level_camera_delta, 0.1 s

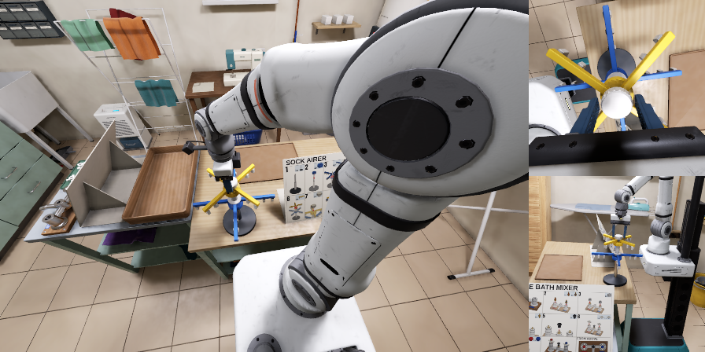R -113 458 348, 0 100 0, -8 0 100, 53. Base. Head -9 51. Camera 756, 0 78 63, 100 0 0

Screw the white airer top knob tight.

R500500500500443500500 B500500500 E501500
